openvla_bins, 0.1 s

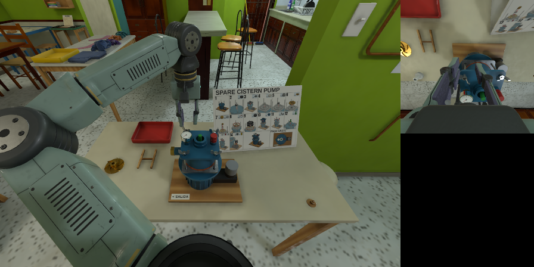R -42 -50 546, 0 73 68, 100 0 0, 34. Base. Head 0 43. Camera 593, 0 -73 -68

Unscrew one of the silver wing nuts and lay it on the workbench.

127 137 120 127 130 131 62 128 128 128 128 128
